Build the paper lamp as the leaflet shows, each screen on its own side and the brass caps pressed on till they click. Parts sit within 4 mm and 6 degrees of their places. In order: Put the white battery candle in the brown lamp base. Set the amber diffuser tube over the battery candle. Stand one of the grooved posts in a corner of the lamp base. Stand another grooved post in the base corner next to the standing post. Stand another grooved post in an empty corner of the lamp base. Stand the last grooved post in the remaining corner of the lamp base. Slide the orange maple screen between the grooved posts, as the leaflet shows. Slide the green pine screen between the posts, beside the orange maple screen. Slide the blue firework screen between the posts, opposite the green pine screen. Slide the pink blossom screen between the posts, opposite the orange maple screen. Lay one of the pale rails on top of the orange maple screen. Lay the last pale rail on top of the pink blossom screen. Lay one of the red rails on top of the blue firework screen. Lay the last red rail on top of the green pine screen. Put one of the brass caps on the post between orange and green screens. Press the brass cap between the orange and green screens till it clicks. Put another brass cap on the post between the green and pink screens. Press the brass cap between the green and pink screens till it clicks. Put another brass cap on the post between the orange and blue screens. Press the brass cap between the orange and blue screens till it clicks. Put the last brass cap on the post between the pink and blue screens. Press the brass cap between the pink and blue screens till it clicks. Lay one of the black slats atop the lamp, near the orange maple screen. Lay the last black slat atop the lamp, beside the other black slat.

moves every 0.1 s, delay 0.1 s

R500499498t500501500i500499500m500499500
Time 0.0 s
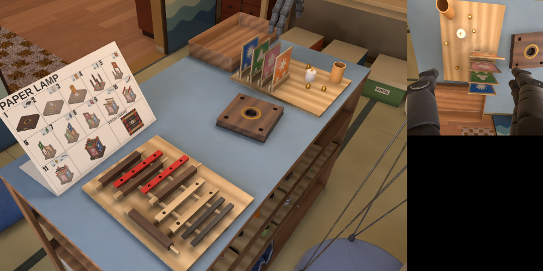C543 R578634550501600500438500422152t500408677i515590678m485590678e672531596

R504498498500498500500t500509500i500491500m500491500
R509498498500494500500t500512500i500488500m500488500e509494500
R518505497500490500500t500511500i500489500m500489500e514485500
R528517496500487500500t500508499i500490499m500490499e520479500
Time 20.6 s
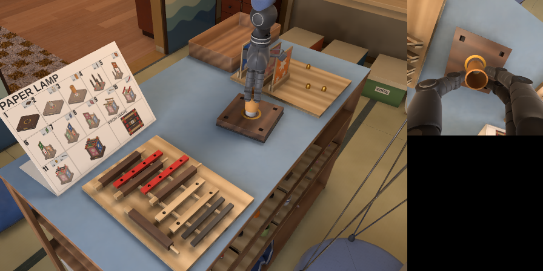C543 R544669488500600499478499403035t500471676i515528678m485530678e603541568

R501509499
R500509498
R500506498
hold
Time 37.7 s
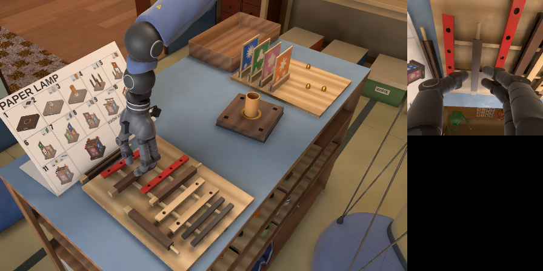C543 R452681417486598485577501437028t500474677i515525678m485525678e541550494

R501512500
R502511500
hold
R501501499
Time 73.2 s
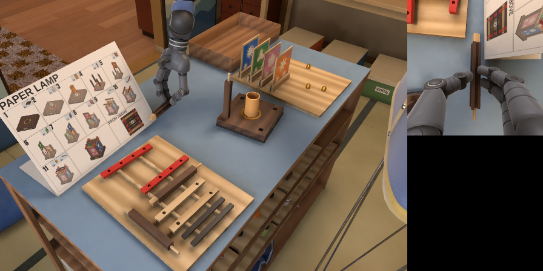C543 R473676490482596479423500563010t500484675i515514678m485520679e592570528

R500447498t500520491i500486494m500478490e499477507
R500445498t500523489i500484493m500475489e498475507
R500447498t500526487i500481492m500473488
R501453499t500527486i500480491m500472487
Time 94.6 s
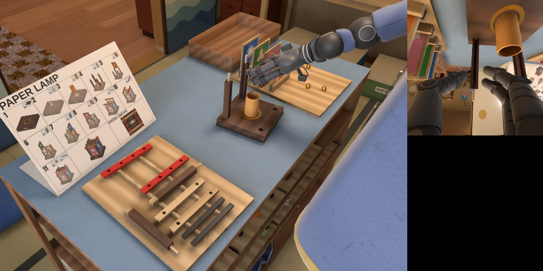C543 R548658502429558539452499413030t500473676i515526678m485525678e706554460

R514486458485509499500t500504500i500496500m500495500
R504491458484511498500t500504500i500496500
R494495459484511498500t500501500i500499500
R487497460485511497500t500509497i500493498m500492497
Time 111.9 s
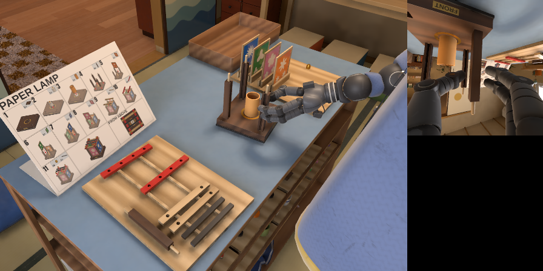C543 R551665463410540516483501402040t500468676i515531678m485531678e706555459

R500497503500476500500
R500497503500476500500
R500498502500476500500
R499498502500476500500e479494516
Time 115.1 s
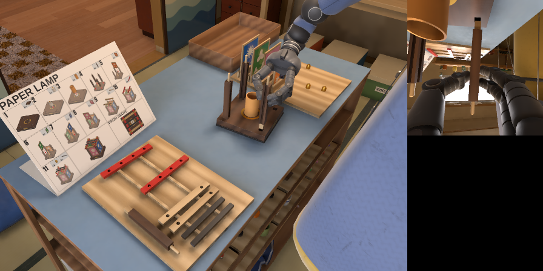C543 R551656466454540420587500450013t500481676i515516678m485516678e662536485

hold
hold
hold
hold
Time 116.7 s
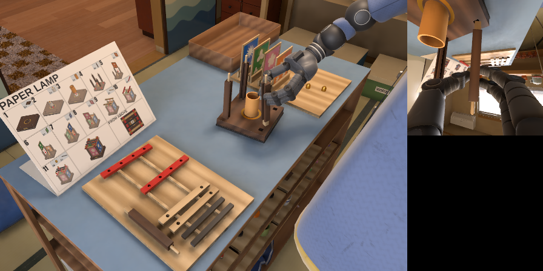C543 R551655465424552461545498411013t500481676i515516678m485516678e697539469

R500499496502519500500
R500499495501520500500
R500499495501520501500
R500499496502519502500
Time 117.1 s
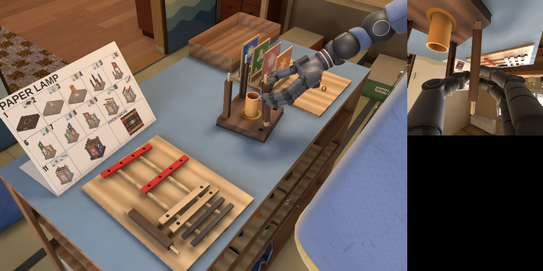C543 R551656464417553484519500402013t500481676i515516678m485516678e707540462

R500499496502519502500
R500499495501519503500
R499499495501519504500e501509498
R499500496501519504500
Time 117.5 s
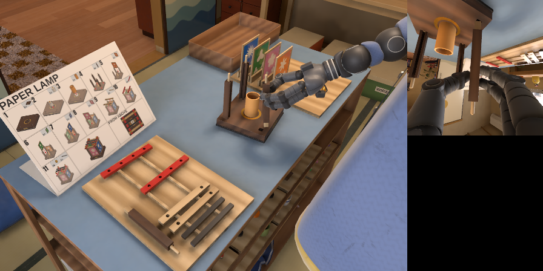C543 R551656464414550508492502400013t500481676i515516678m485516678e711544458

R499500496501519504500
R499500495501518504500
R499500496502517505500
R499500496502516505500
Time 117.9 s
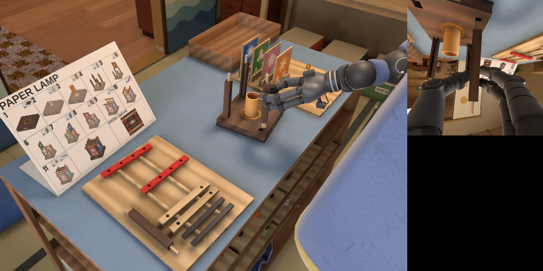C543 R551656463416546530466501406013t500481676i515516678m485516678e708550459

R499501496501513504500
R500501497501509503500
R500500498501505502500
hold
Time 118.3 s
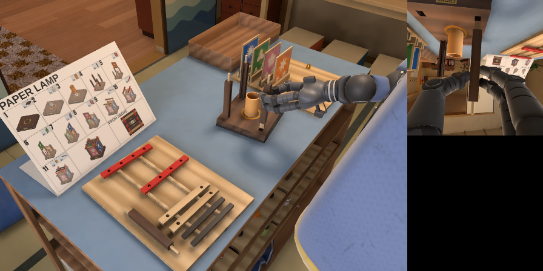C543 R551656463420541544452500412013t500481676i515516678m485516678e704559460

hold
hold
hold
R498504497501501500500
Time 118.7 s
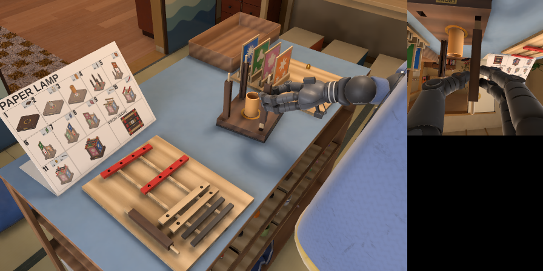C543 R551656463420541545451500413013t500481676i515516678m485516678e703560460

R498509497502502501500
R499509498
R500507499
R499508499e495502503
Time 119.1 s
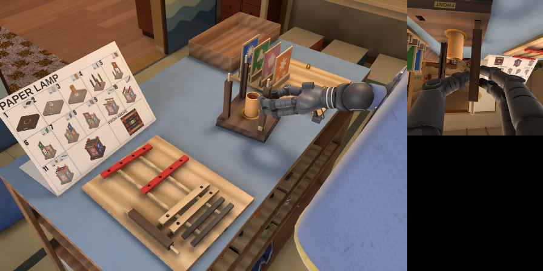C543 R551660463421539547450501414013t500481676i515516678m485516678e701564460

R499510498
R500510499
R500510499
R499506499
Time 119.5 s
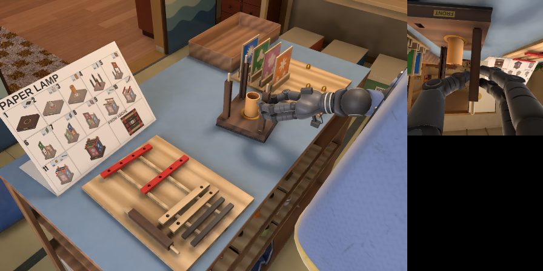C543 R551665463421539547450502414013t500481676i515516678m485516678e699566461

hold
hold
R500501498t500515494i500488495m500488495
Rt500501500i500499500m500499500
Rt500499500i500501500m500501500
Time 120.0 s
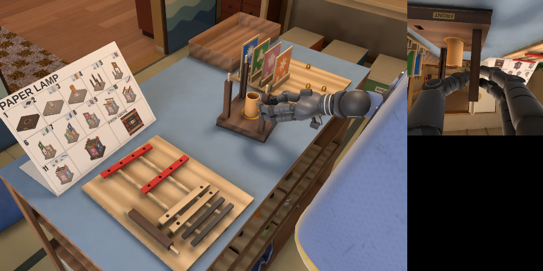C543 R551665463421539547450501414013t500480676i515516678m485517678e698567461

Rt500497500i500503500m500502500
Rt500497500i500504500m500504500
Rt500494500i500508500m500508500
Rt500494500
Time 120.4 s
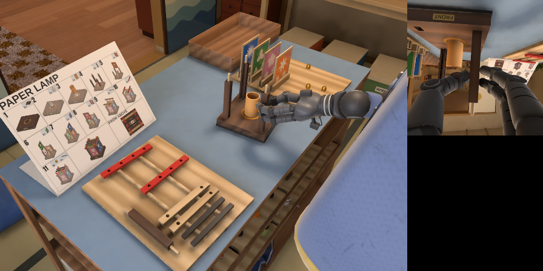C543 R551666463421539547450501414020t500477676i515519678m485519678e698567461

Rt500497500
hold
hold
R504496496
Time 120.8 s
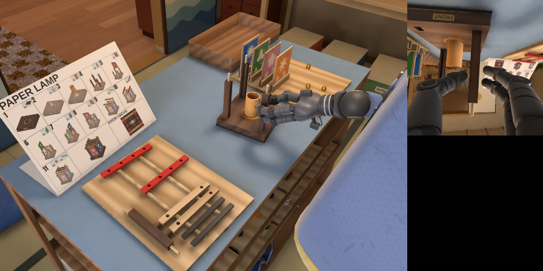C543 R551666463421539547450501414031t500472676i515526678m485526678e698567461

R512491492
R518485486499500499500
R519479481498500497500
R507478474496500494500t500508500i500495500m500494500
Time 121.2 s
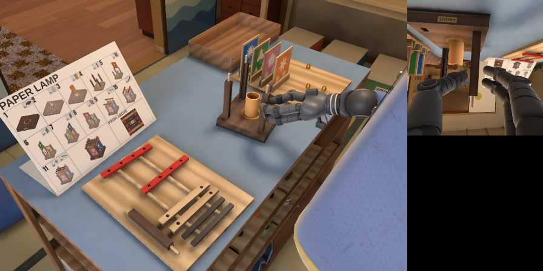C543 R555663460421540547450501414031t500472676i515526678m485526678e702565459

R488481465492501490500t500510500e497490506
R472486459490501488500t500504500i500495500m500494500e476501516
R464492458491501488500t500504500i500495500m500494500
R461498458491501488500i500495500
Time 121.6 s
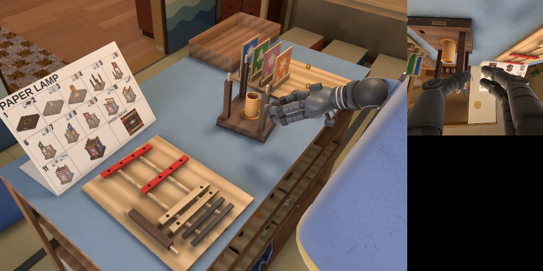C543 R553656447428554543449499414019t500480676i515522678m485521678e701562461

R460501458491501488500i500498499m500498499e443511528
R466501465493501490500t500509497i500493498m500493497e444502528
R476502475495501493500t500502499i500498499m500497499e454494523
R483502481496501495500t500506497i500494498m500494498
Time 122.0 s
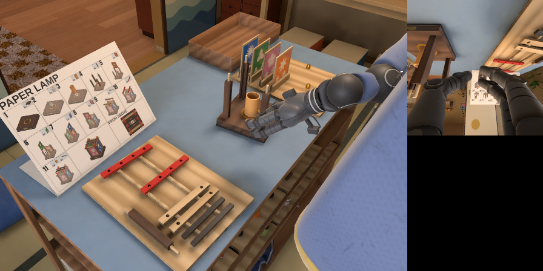C543 R537656431438569537447497415011t500483676i515517677m485516677e679569471

R485501483496500495500t500496502i500501501m500502501
R485502482496500495500
R485503484497500496500m500504502
R486504485497500496500
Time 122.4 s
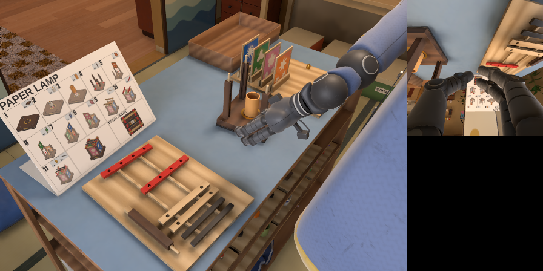C543 R530657424443575534446497416008t500484676i515515677m485514677e661565479

R487504485497501495500
R487503486497501495500
R487503487497501495500
R487504488497501495500
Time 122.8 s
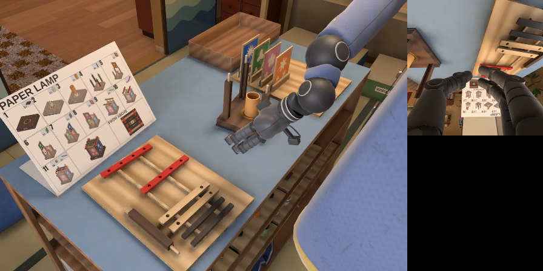C543 R524659418446578532445496417011t500483677i515516678m485516678e637561485

R485504486497501494500e425488502
R481505482496501493500e419487498
R477506480496502492500e419488494
R475506478496502492500e426490489
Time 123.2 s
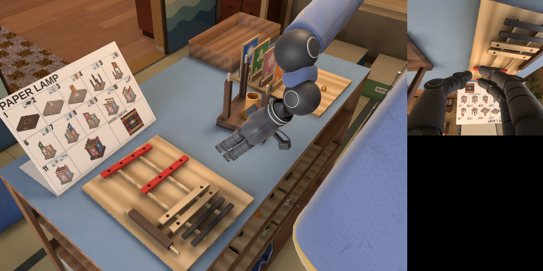C543 R518660412451582528445495417011t500483677i515516678m485516678e608557486

R470507473495502491500e428492484
R465509468494502489500
R461510466494502489500
R460510465494502489500e440496476
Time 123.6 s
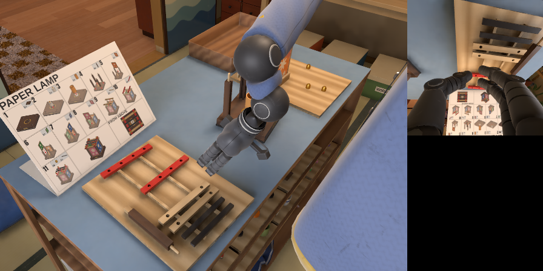C543 R506664402462590523442496419011t500483677i515516678m485516678e577555479

R461511465493502489500e440483474
R460511464493502489500e438472472
R459512464492502489500e446480470
R459513465492502489500e458498471
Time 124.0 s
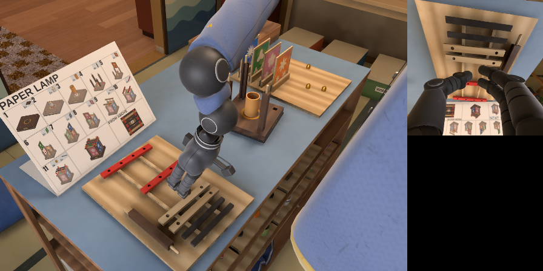C543 R489670388477596515439498421011t500483677i515516678m485516678e549549467

R461514469492502489500
R465515472492502489500
R474515478493502490500
R483512485495501493500
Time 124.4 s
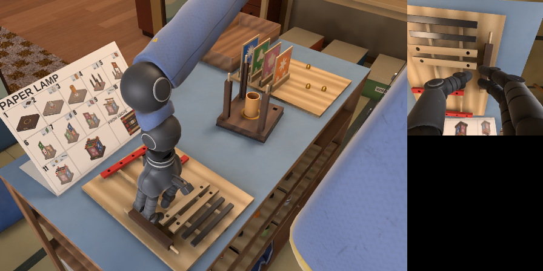C543 R473676374494600505436500423011t500483677i515516678m485516678e533551454

R492507492497501496500
R497502497
R500499499500500500500
hold
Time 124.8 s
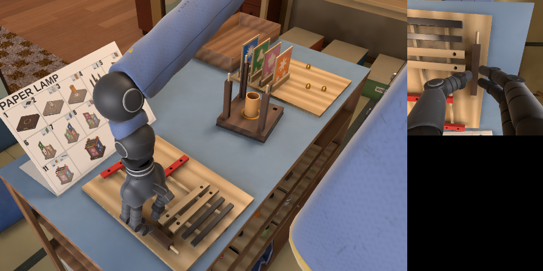C543 R468680370501600500435501424011t500483677i515516678m485516678e529555449

R500499499
hold
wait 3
R500500500
hold
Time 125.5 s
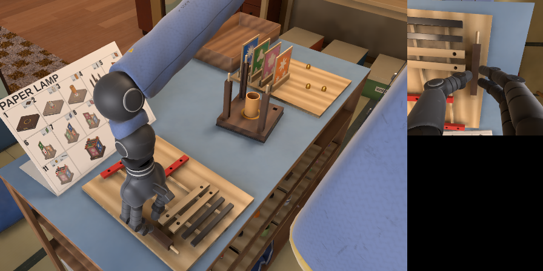C543 R468680371501600500435501424011t500483677i515516678m485516678e529555449

hold
hold
R499507500
R498515501501500501500
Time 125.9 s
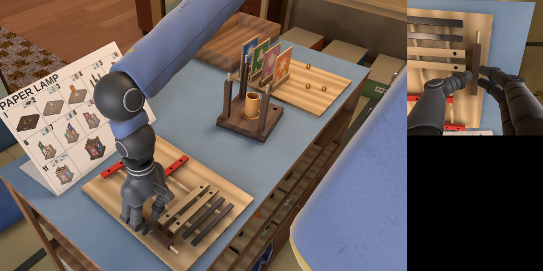C543 R468680371501600500435501424011t500483677i515516678m485516678e529555449

R499517500
R500512499
R500506499
R499501499
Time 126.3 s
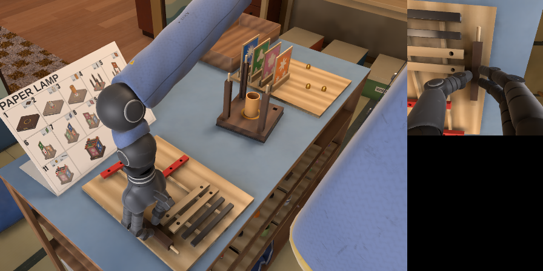C543 R468686371500600501435501424011t500483677i515516677m485516678e529559448

R497501496i500501501e497500497
R494501493e494500494
R493500491e493500493
R494498490t500496500i500505501m500504500
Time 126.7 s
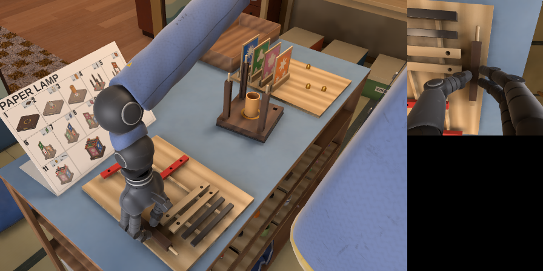C543 R466687370500600501435501424012t500482677i515517678m485516678e528559447

R496491493501500501500t500491500i500509500m500510500
R498484496501500502500t500490500i500508500m500509500
R500483498502500504500t500494500m500505500
R502487498503500504500t500499500i500501500
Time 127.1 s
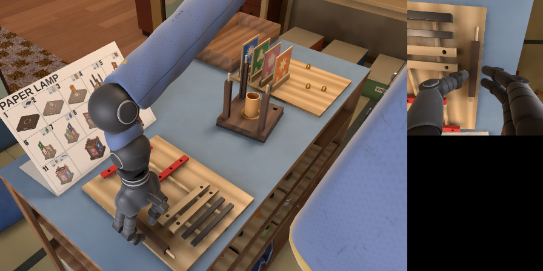C543 R465683368498600502435500424029t500473677i515524678m485524678e526557446

R502493498503500503500
R500497499
Rt500501500
hold
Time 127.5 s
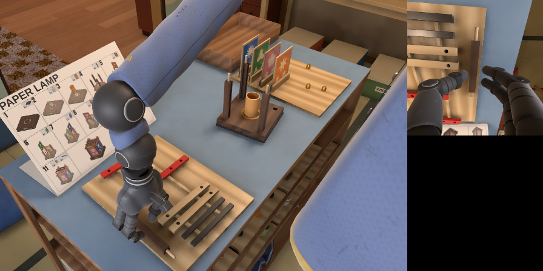C543 R465680368494600505435500424029t500473677i515525678m485525678e525555446

hold
R501507500t500501500i500499500m500499500
R501515500501501499500
R501518500
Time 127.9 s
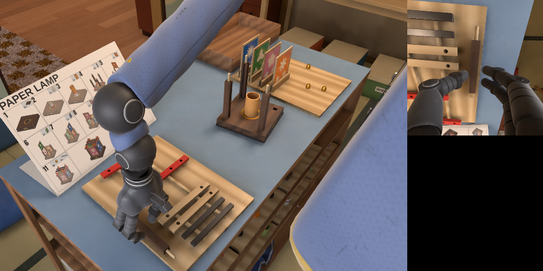C543 R465683368495600505435501424027t500474677i515524678m485525678e526556446

R500515499
R501513500
R500511500e501505499
R500507499
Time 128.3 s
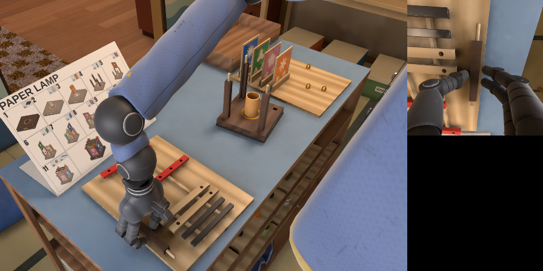C543 R465689369496600506434502425027t500475677i515524678m485524678e526560444

hold
hold
Rt500504500i500495500m500495500
Rt500505500i500494500
Rt500505500i500494500m500495500
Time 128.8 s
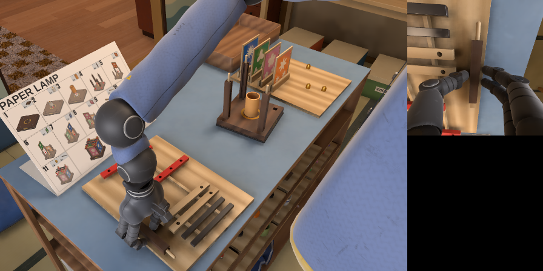C543 R465690369496600506434502425026t500475677i515523678m485523678e525561444

Rt500505500i500499500m500494500
Rt500505500i500499499m500495500
Rt500502499i500497498m500499499
Rt500512495i500487496m500491496
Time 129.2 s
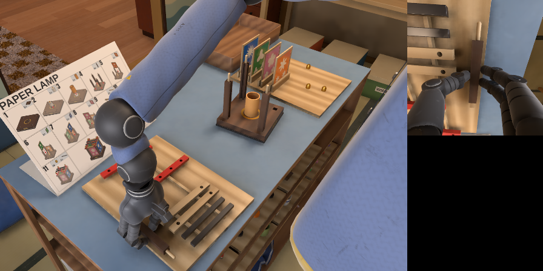C543 R465690369496600506434502425018t500479677i515521679m485518679e525561444

Rt500523489i500478492m500483492
R501499499t500530484i500473488m500476489
R501493499t500528485
R501486499t500527486
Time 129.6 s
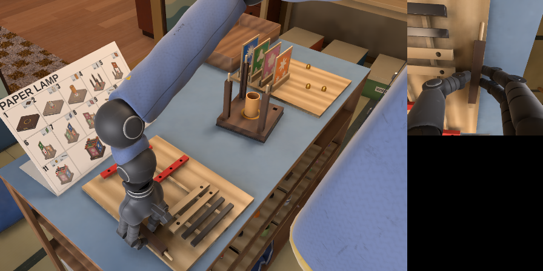C543 R465690368495600506434501425013t500482675i515519678m485517678e525560444

R501479499i500474489m500476489
R500477499
R500480499
R500485499
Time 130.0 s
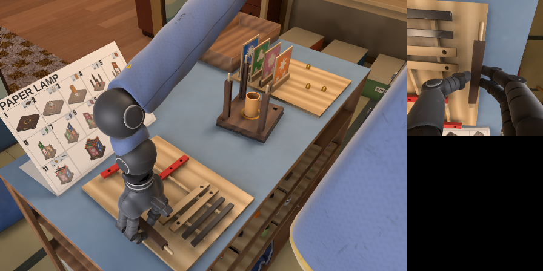C543 R465683368495600506434501425013t500482675i515518678m485517678e525557445

R500491499
hold
hold
R503489502e497480503
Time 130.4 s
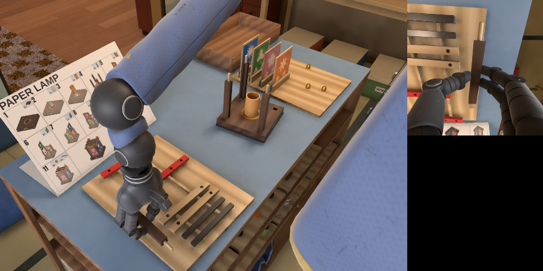C543 R465679368495600506434501425013t500482675i515518678m485517678e525554446

R507478507e497463507
R513469515e508461517
R521466524e522466528
R527465531
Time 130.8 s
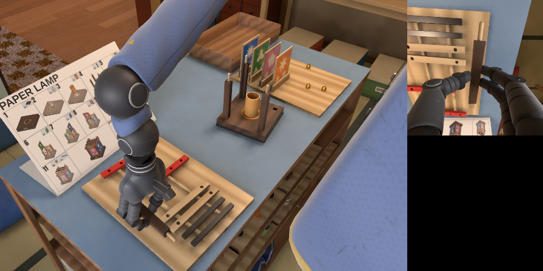C543 R468672372495600506434502425013t500482675i515518678m485517678e525543449

R530467535500500500500
R531470536501503502500
R531472537501507503500e544476533
R531475535502512505500
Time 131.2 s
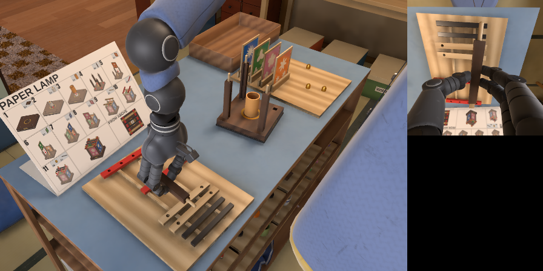C543 R480658386493600507433500426013t500482675i515518678m485517678e540531463

R530477535502515507500
R529480532502516508500
R527481531502517508500
R526483528502517509500e543490520
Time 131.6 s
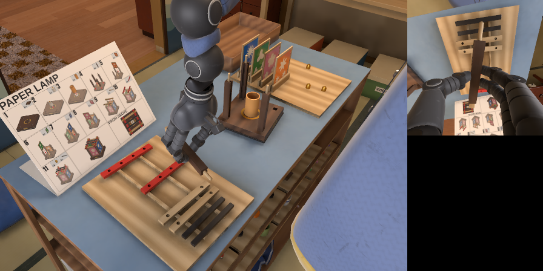C543 R493648402485598511420494441013t500482675i515518678m485517678e560524476

R525485527501517509500e546492519
R524486526501517509500e548495517
R522487526500517510500e549497516
R522489524500516511500e551500515
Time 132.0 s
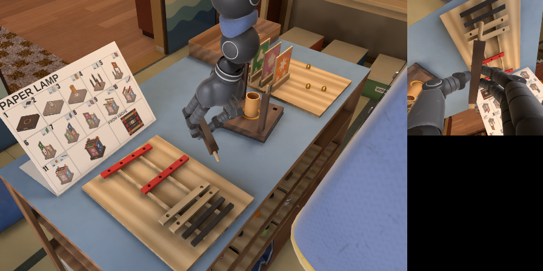C543 R504642414475595517409483462013t500482675i515518678m485517678e579520483

R522491523499516511500e554504514
R521487524499516511500
R521491522499516511500
R520492521498515511500e564517507
